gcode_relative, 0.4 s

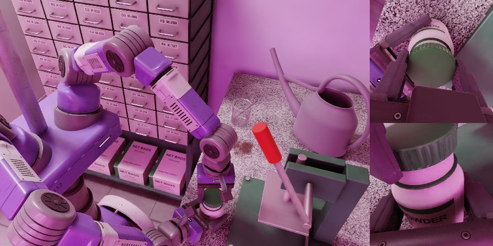R 557 77 46, 35 90 -26, 93 -36 -1, 72. L 555 70 119, 0 0 -100, 87 49 0, 60. Camera 732 -420 873, -35 65 -68, 88 48 0

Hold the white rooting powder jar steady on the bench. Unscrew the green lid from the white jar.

T1 G91 G1 X0.0 Y0.0 Z0.0 A0.0 B0.0 C0.0 S94.0
T2 G91 G1 X-4.8 Y13.0 Z21.5 A0.0 B0.0 C-2.9 S43.0
